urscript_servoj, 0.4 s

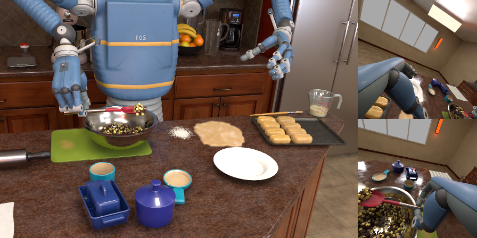R joints 127 52 34 112 60 39 -79, 708 -347 1063, 5 27 -96, 94 -35 -5, 0, tips 29 55 176, 34 90 179, 11 70 104, -17 51 130. L joints 151 51 -5 105 64 -31 -68, 697 373 1242, 15 -86 -49, -99 -15 -4, 154, tips 26 17 196, 37 -167 198, 7 -168 200, -22 -169 194. Torso joints 394. Camera 2063 -459 1643, -86 31 -40, 31 95 6
servoj([2.2167, 0.9074, 0.5863, 1.9601, 1.0480, 0.6805, -1.3807]) # right
rq_move(255) # right
set_thumb([0.029, 0.055, 0.176]) # right
set_index([0.034, 0.090, 0.179]) # right
set_middle([0.011, 0.070, 0.104]) # right
set_ring([-0.017, 0.051, 0.130]) # right
servoj([2.6336, 0.8894, -0.0851, 1.8325, 1.1113, -0.5494, -1.1939]) # left
rq_move(0) # left
set_thumb([0.026, 0.017, 0.196]) # left
set_index([0.037, -0.167, 0.198]) # left
set_middle([0.007, -0.168, 0.200]) # left
set_ring([-0.022, -0.169, 0.194]) # left
set_torso([0.394])

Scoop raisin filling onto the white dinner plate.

servoj([2.0878, 0.6759, 0.6906, 1.7586, 1.1459, 0.6248, -1.3836]) # right
set_thumb([0.032, 0.070, 0.169]) # right
set_index([0.036, 0.076, 0.171]) # right
set_ring([-0.017, 0.051, 0.131]) # right
servoj([2.6379, 0.8911, -0.0886, 1.8347, 1.1095, -0.5513, -1.1938]) # left
